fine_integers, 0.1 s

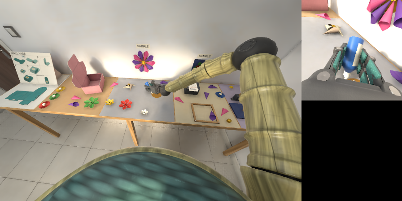R 824 218 829, 53 73 -43, 81 -59 1, 36. Base. Camera 127 19 1448, 64 16 -75, 25 -97 0
82437,21797,82879,-20662,-10534,-13014,3565,0,0,0

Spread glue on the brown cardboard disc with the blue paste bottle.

80808,21378,83473,-20650,-10580,-13013,3116,-2,0,1
